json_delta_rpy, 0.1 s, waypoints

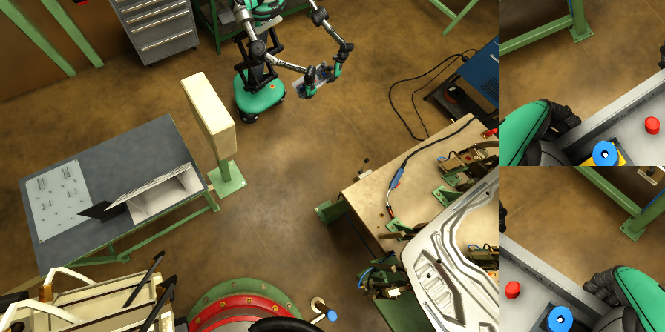R 586 -87 195, -54 20 -81, 84 12 -53, 53, tips 14 12 124, 20 87 127, 4 73 125, -12 76 121, -28 83 109. L 586 92 196, -54 -21 -81, -84 10 53, 52, tips 15 -9 124, 20 -82 125, 4 -72 125, -13 -72 121, -28 -89 109. Base. Camera 1109 -1040 1415, -26 23 -94, 63 78 2

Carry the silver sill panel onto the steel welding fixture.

{"right": {"position": {"x": -2.1, "y": -0.1, "z": 3.7}, "rotation": {"roll": -0.2, "pitch": -0.1, "yaw": 0.0}, "grip": 0.41, "thumb": {"thumb_x": 0.6, "thumb_y": 32.7, "thumb_z": -6.9}, "index": {"index_x": 0.1, "index_y": -9.0, "index_z": 0.4}, "middle": {"middle_x": 0.8, "middle_y": -18.5, "middle_z": -5.8}, "ring": {"ring_x": 0.0, "ring_y": -1.2, "ring_z": 0.0}, "little": {"little_x": 0.6, "little_y": -3.3, "little_z": 0.5}}, "left": {"position": {"x": -1.8, "y": -0.2, "z": 4.0}, "rotation": {"roll": -0.3, "pitch": -0.6, "yaw": -0.2}, "grip": 0.39, "thumb": {"thumb_x": 1.8, "thumb_y": -36.0, "thumb_z": -7.0}, "index": {"index_x": -0.7, "index_y": 19.9, "index_z": -2.0}, "middle": {"middle_x": 0.6, "middle_y": 9.4, "middle_z": -2.2}, "ring": {"ring_x": 0.5, "ring_y": 5.3, "ring_z": -0.9}, "little": {"little_x": 0.0, "little_y": -0.2, "little_z": -0.6}}, "base": {"forward": 46.0, "left": 1.6, "turn_left": 0.2}}
